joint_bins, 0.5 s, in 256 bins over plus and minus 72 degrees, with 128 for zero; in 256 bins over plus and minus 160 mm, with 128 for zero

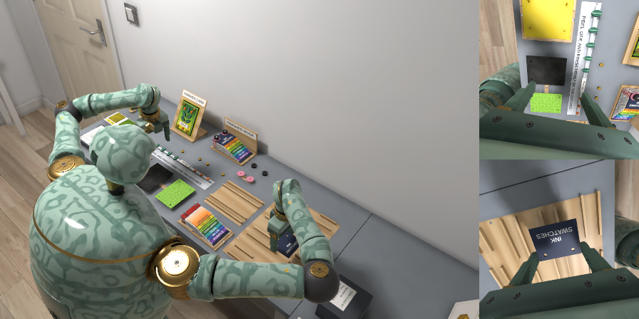R joints 114 61 -101 116 -120 105 -68, 471 -283 84, 0 -1 -100, -100 0 0, 80. L joints 108 64 -78 116 144 -129 0, 462 306 161, 1 0 -100, 99 -16 1, 88. Torso joints 212. Base. Camera -183 -674 1096, 56 49 -67, 66 -75 0

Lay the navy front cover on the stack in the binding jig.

125 101 133 138 129 127 166 173 129 128 128 128 128 128 128 203 127 128 128 128
